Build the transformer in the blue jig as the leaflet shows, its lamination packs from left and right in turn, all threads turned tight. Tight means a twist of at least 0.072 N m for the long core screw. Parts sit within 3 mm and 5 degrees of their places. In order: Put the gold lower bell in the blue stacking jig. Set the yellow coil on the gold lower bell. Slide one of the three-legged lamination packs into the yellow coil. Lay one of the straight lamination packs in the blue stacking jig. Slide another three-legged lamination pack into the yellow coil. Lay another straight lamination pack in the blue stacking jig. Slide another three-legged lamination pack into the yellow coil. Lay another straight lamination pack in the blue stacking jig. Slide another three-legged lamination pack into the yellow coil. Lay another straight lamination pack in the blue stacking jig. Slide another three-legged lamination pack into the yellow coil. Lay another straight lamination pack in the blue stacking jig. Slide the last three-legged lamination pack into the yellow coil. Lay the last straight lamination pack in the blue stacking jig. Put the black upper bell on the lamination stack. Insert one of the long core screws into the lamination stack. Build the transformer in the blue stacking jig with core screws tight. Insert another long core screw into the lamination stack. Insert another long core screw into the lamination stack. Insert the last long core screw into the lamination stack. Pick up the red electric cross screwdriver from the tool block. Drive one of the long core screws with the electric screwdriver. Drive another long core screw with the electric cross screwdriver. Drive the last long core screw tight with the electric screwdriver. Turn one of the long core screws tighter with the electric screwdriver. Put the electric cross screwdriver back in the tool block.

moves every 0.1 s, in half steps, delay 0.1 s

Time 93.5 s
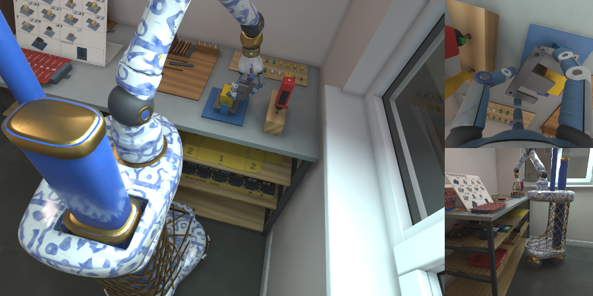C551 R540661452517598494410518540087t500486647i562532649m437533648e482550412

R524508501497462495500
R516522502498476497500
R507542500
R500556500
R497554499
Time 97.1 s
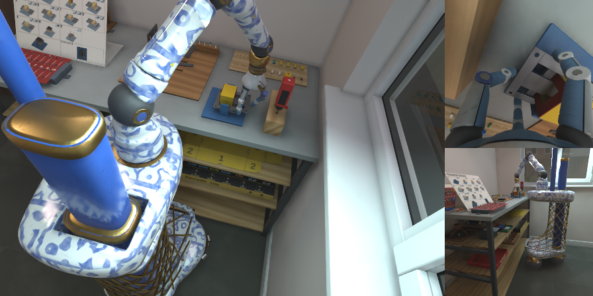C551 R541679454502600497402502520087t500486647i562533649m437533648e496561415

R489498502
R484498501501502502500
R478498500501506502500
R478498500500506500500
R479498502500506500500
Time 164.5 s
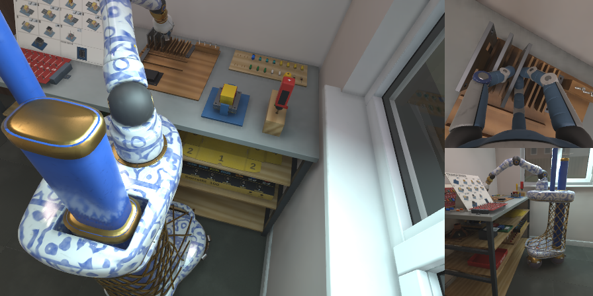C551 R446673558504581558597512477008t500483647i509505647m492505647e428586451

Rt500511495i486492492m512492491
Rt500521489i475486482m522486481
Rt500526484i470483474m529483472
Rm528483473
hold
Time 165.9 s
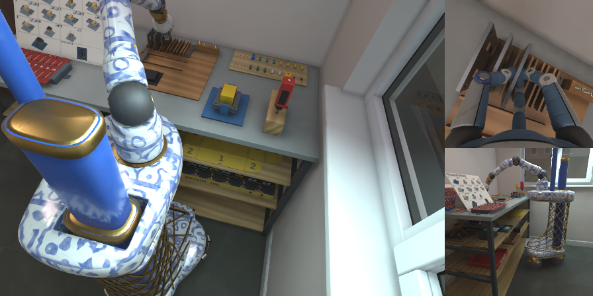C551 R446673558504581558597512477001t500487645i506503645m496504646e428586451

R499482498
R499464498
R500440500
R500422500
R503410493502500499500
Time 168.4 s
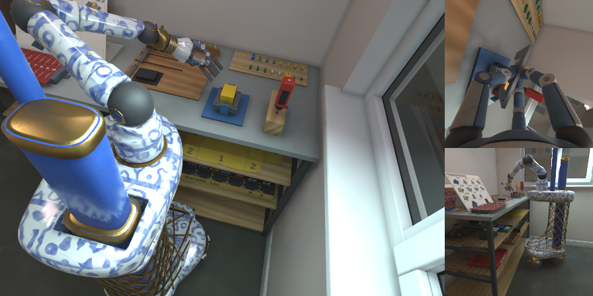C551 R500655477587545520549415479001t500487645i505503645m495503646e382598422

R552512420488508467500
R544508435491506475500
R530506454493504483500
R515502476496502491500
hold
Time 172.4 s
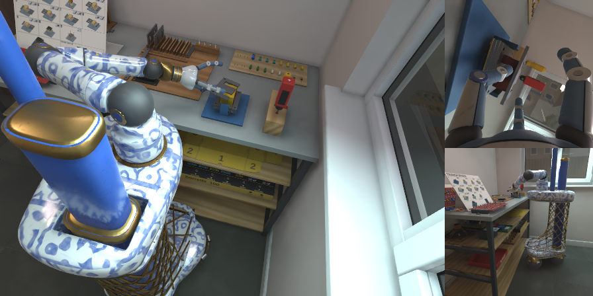C551 R506667465595529515531406484102t500479647i568539647m432539648e378626420

R493492507501510531500
R498490504501512542500i501500500
R499488503501514549500
R501486502504516553500
R503486501503516555500
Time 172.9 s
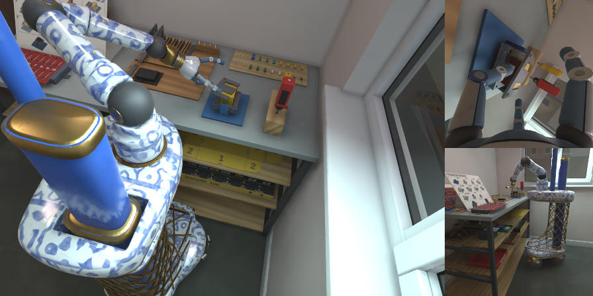C551 R504665466581558506558422478104t500480647i570540647m431540647e388595427

R504486499503516555500
R507488500503516555500
R509490499503518555500
R511492498503518555500
R512494497503516555500
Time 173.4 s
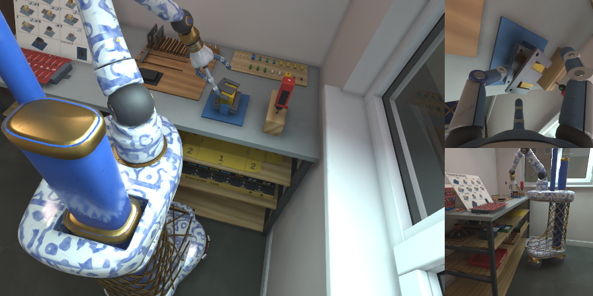C551 R505663466540592499585462463104t500480647i570540647m431540647e428557428

R512494497505516554500
R511496498504514550500
R509496499503512541500
R506498498502508528500
R503500498503504515500
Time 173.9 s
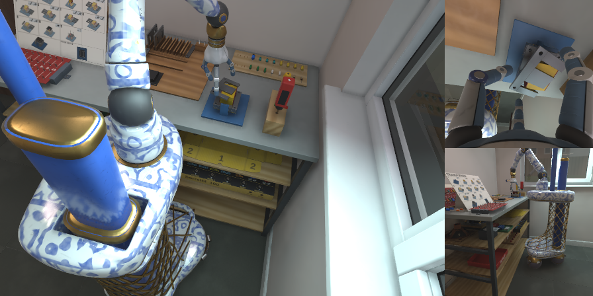C551 R506662465504600499588496453104t500480647i570540647m431540647e448553427

hold
hold
hold
R501510502
R504518499
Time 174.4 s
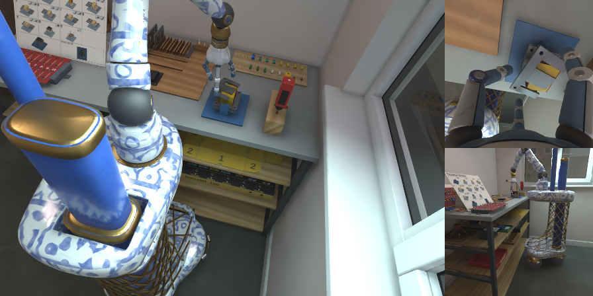C551 R506663465500600500588500452104t500480647i570540647m431540647e452553428

R506522498
R505518497
R503510498
hold
hold
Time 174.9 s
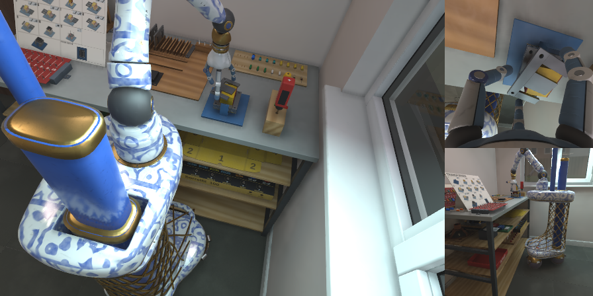C551 R507667465500600500588500452104t500480647i570540647m431540647e453555430

R500500500t500507500i498499499m502499499
Ri491495502m509495502
Ri490495503m510494503
Ri489494502m510494502
Ri488494502m510494502
R500500500498500501500i487494502m512494502
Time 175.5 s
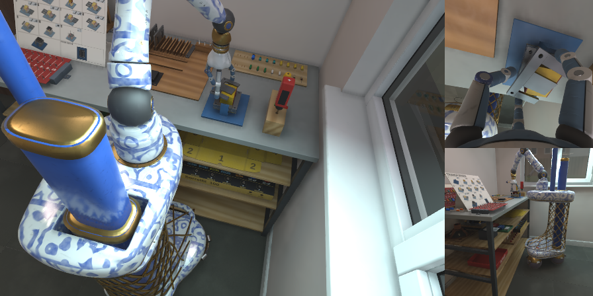C551 R507667465500600500588500452088t500486647i563534648m437534648e453555430

Ri489497502m512497502
hold
Ri489499502
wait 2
R501488497500498500500
R501480497500492500500
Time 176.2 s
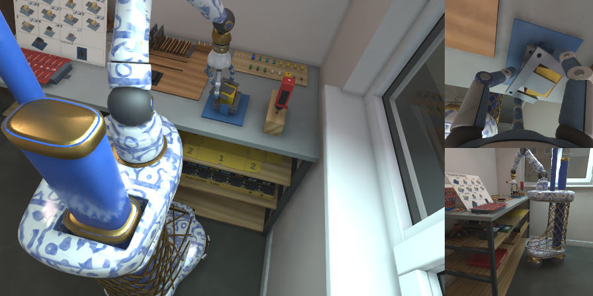C551 R507667465500600500588500453088t500486647i563533648m437533648e453555430

R503482493500478500500
R504490488500462500500
R505492482500446500500
R506492479499434498500
R506496477499428498500
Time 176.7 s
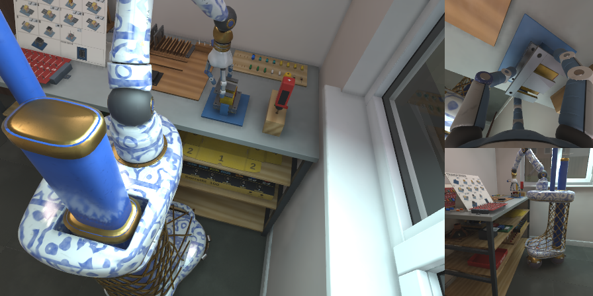C551 R508664461500600500599500489088t500486647i563533648m437533648e456551424

R506496477500426500500
R506496477498428501500
R505494475497428499500
R510496479500428500500
R514496481500426500500
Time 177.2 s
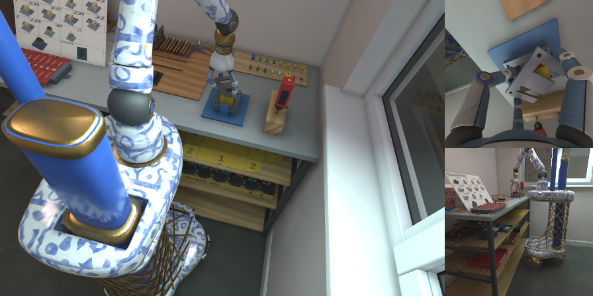C551 R510663455500600499585501552088t500486647i563533648m437533648e461547418

R521496484500426500500
R526496488500426500500
R531498489500426500500
R531498489500426500500
R531498489502426499500
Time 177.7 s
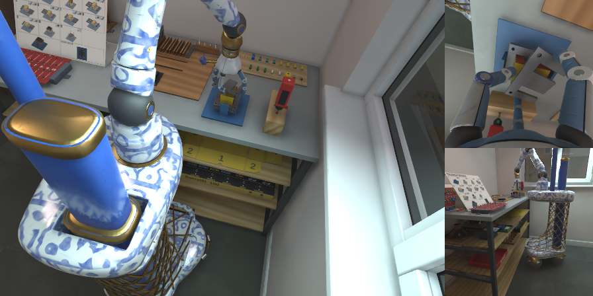C551 R516663452500600499534501594088t500486647i563534648m438533648e468547415

R531498489502426499500
R532498491499426498500
R532496493499426498500
R536494500497426495500
R541494504493428493500
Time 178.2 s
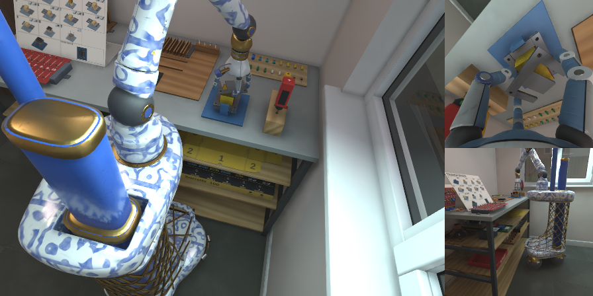C551 R525663450502600498469502595088t500486647i563534648m438533648e475548413

R544494509492428491500
R544492509491428489500
R545492506492428488500e510508508
R543492507492428488500
R543492510492430491500
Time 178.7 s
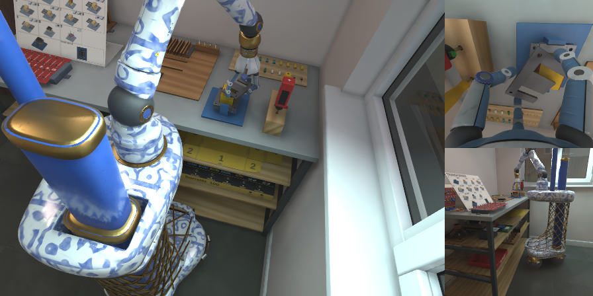C551 R537661452513599495418514555088t500486647i563534648m438533648e479550415

R539494508492436491500
R532498505494450492500
R521506503497466495500
R510524501499482498500
R504542499499492498500
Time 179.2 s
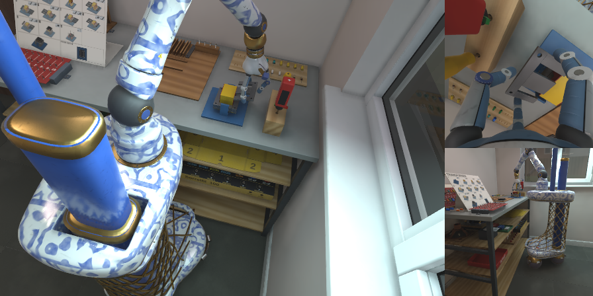C551 R544662453520598496404520520088t500486647i563534648m438533648e482552414

R500546500
R500534500
R499516498
R499504498
hold
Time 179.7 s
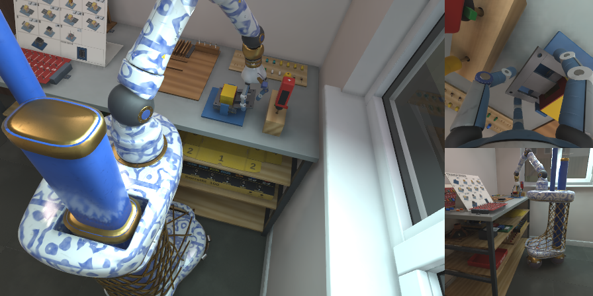C551 R545671453521598496404521518088t500486647i563534648m438533648e485555418

R500498500501500502500
hold
hold
R499502503500498507500
R499508503499496513500
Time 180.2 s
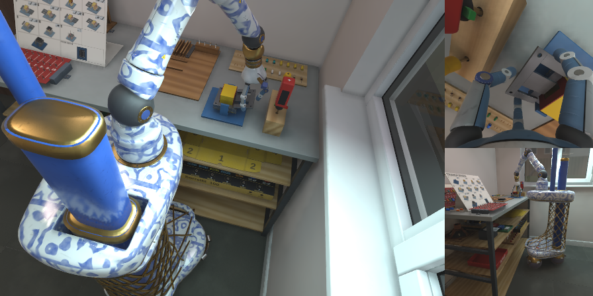C551 R545671453520598496404521518088t500486647i563534648m438533648e485555418

R499512503502496521500
R497512502504498524500
R494512499505500526500
R497510499504502524500
R497506499503500515500
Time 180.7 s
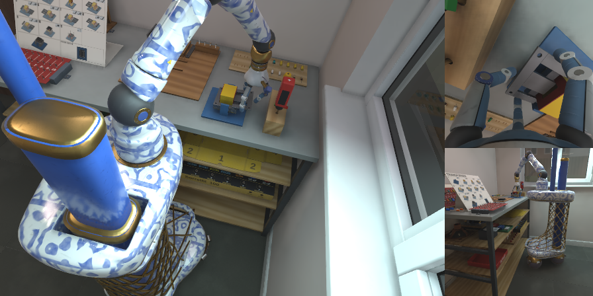C551 R543675454500600498401500516088t500486647i563534648m438533648e495560415

hold
R499498498501500502500
R500498500
hold
R496498501501500502500
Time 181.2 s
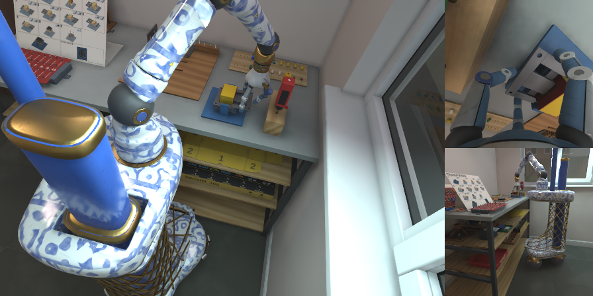C551 R543676454497600499401498516088t500486647i563534648m438533648e497561415

R491500501501502502500
R491500501
R492498503
R492496503
R489498502
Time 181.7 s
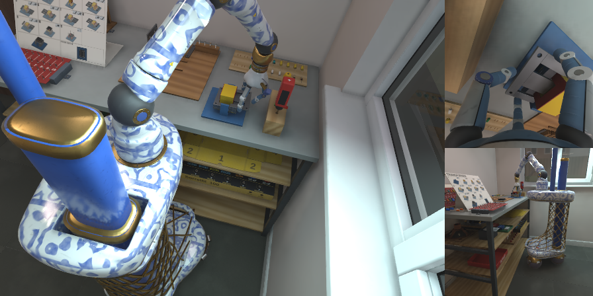C551 R542676455497600499401497517088t500486647i563534648m438533648e496561415

R484498501499502503500
R478498500499506503500
R474498500501506502500
R475498502500506500500
R484498501
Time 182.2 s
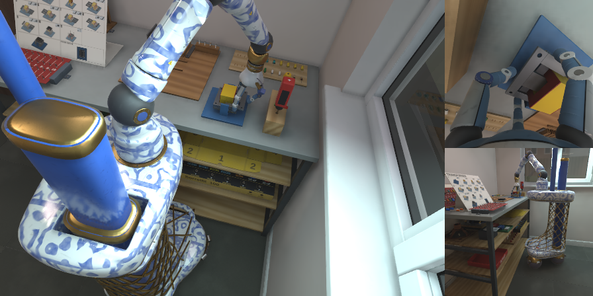C551 R536676455496600500402497521088t500486647i563534648m438533648e493559415

hold
hold
hold
Ri504502500m496503500
Rm496502500
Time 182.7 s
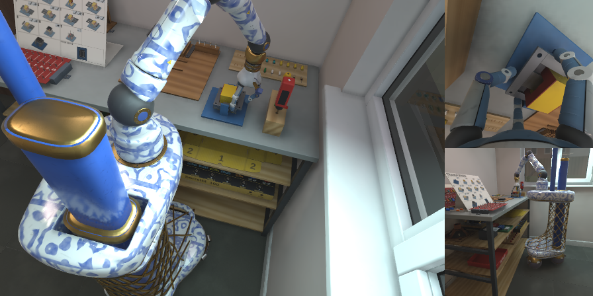C551 R535676455496600499402497521089t500486647i564534648m437533648e493558415

hold
R500500500i502502499m497502499
Ri500502499m499503499
hold
Rm501502499
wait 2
R500490500501500497500
R503480501499500496500
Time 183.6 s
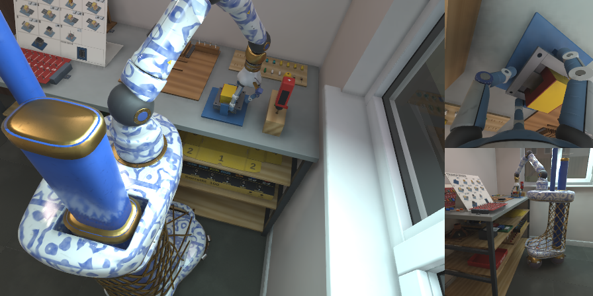C551 R535676455496600499402496521095t500486647i566538647m434538647e493558415

R506478498498500487500
R512484497496500479500
R515490497495500470500
R519488497494500466500
R517490496495500470500
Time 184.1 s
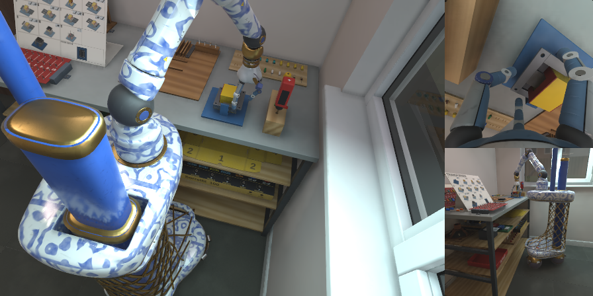C551 R539672454514599497403514521095t500486647i566538647m434538647e484554417

R512492497496502479500
R506496498497502488500
hold
hold
hold
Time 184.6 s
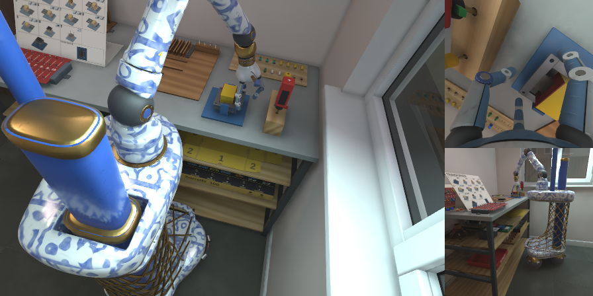C551 R541670454527596494406527521095t500486647i566538647m434538647e480554420

Ri496499500m505497500
Ri489495502m511494502
Ri489494502m511494502
Ri490494501m511494501
Ri493495500m508495500
Ri494496499m507496499
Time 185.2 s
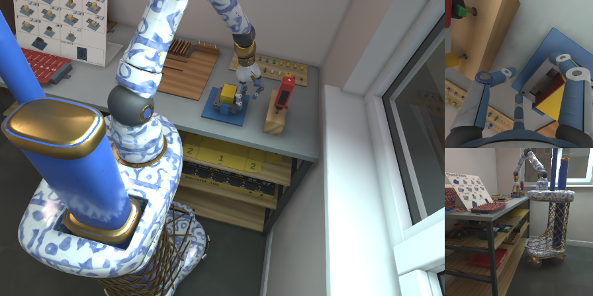C551 R541670454527596494406527521073t500486647i553530649m448530648e480554420

Ri494497499m506496499
Ri494497499m506497499
Ri495497499m504498499
Ri496498499
hold
hold
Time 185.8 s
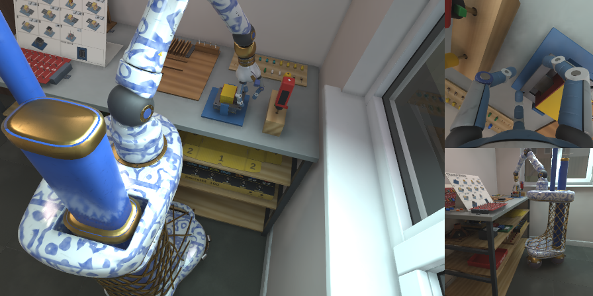C551 R541670454527596494406527521061t500486647i544526647m456526647e480554420

R511506498
R519512497
R517520496
R503524498501498502500
R489520502502498511500
R479510504504500521500
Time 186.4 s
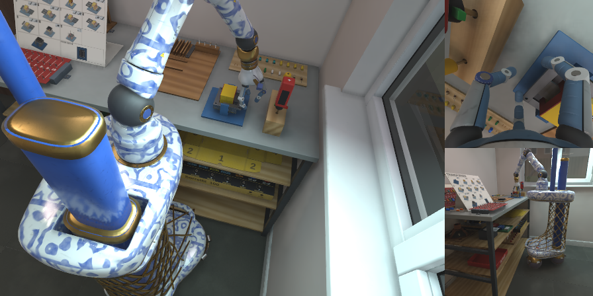C551 R543675453526597494406526521060t500486647i544525647m456525647e484556420

R479504504504500521500
R483502504505500516500
R489502502504500509500
hold
hold
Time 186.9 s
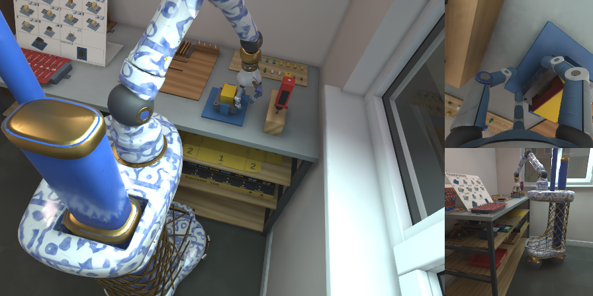C551 R539676454513599498403513522060t500486647i544525647m456525647e488556417

R504482499
R506462498
R506442498t500494500i503501500m497501500
R499432503500502500500t500483500i508504500m493504500
R483440514501514502500t500474500i512507500m488507500
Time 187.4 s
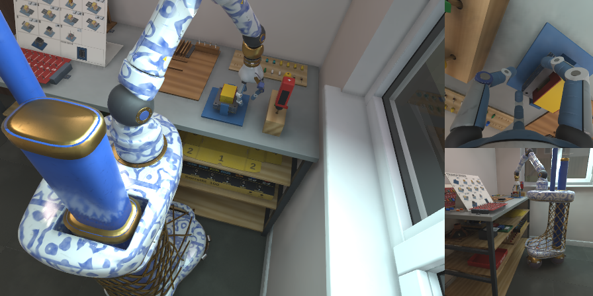C551 R540667454512599498403512522064t500483647i545526647m455526647e485552413

R462460525501528504500t500470500i514509500m486509500
R437482539502544506500t500473500i515509500m484509500e463494520
R419494551504558507500t500477499i515509499m484509499
R405500560504566507500t500480500i515509497m485509497
R402502562506570508500t500484500i512507496m489507496
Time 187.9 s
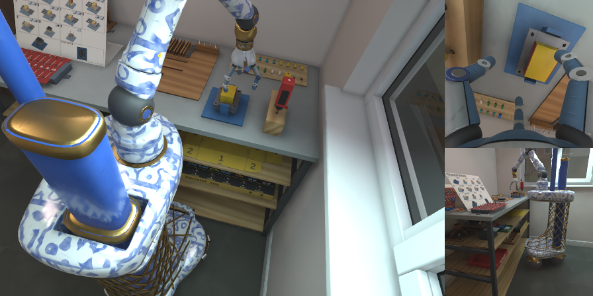C551 R526660463508600497417508555127t500441647i567539647m432539647e475550417

R400504563506572508500t500491500i506503498m495503498
R401504561506572508500i501500500m499500500
R399502562504572509500i498499501m502499501
R402502562502570511500i497498502m503498502
R402504562499570510500i496498502m504498502
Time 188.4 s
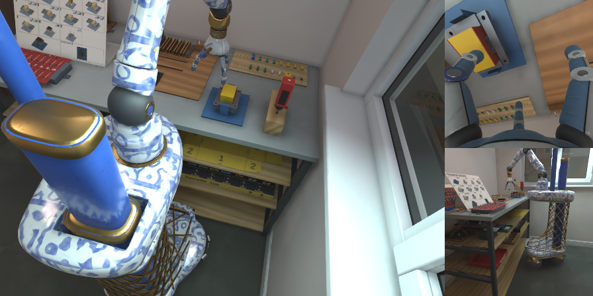C551 R500661480499600498466501594142t500429647i574543645m426543645e465552424

R400504563498572511500i496497502m504497502
R402504562497570509500i496497501m504497501
R401504561497572509500i496497500m504497500
R399504562497572509500i496498500m504498500
R401502561498570511500i496498500m504498500
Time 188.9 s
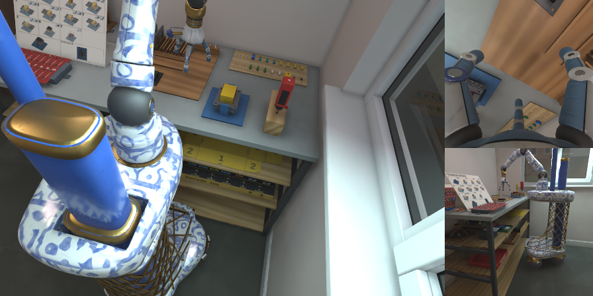C551 R476662494491600499523503597136t500429647i568539647m432539647e456556431

R401502561496572512500i496498500m504498500e451528530
R404504561493572512500i496498500m504498500
R402504562491570511500
R400504563488570510500
R404502561488568510500
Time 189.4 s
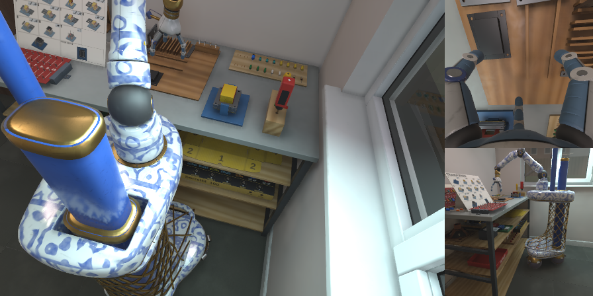C551 R448663512482598501580514559127t500429647i562536647m438536647e442567442

R401504561489568512500
R401504561489570512500
R405506560487568513500
R419518551489558509500
R437532542491548508500
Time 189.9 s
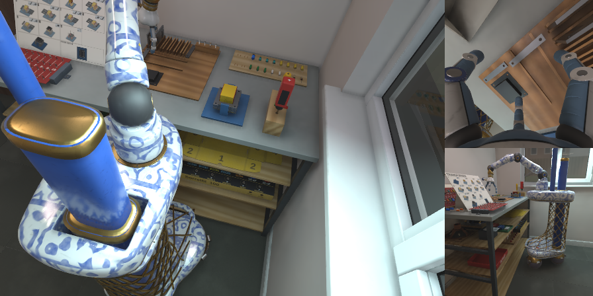C551 R422664528474596503596526501126t500429647i562535647m438536647e432582450

R462542525496530505500
R484542513501514504500
R498526504
hold
R503500501500500500500
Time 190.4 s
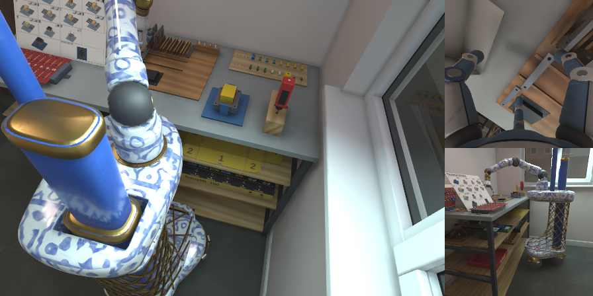C551 R415672533471596505594529482126t500429647i562535647m438536647e431588452

hold
hold
hold
hold
R501510497
R500520493
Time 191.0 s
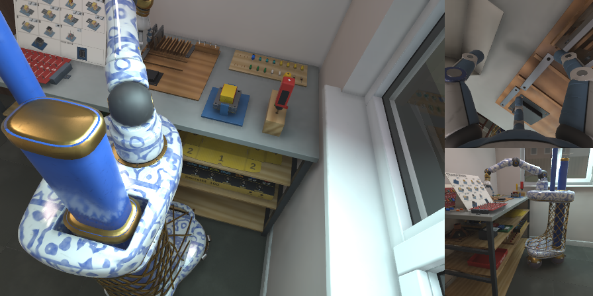C551 R415673533471596505594529482126t500429647i562535647m438536647e431588453

R500528493503500501500
R499528496
R501524497
R502518499
hold
